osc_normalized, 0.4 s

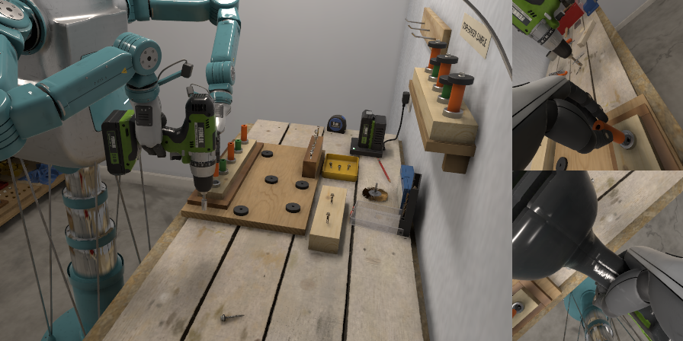R 346 -182 257, -8 73 -68, 7 -67 -74, 0, tips 15 58 109, 21 44 88, 5 37 78. L 391 27 144, 0 0 -100, -26 97 0, 12, tips 15 -33 124, 21 -60 125, 4 -62 125. Base. Camera 748 -1034 648, -20 88 -44, 97 24 3

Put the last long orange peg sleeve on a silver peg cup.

[0.000, 0.000, 0.000, 0.000, 0.000, 0.000, 1.00, 0.000, 0.000, 0.000, 0.000, 0.000, 0.000, 0.000, 0.000, 0.000, -0.012, -0.006, -0.063, -0.044, -0.037, 0.007, 1.00, 0.000, 0.000, 0.000, 0.000, 0.000, 0.000, 0.000, 0.000, 0.000, 0.000, 0.000, 0.000]
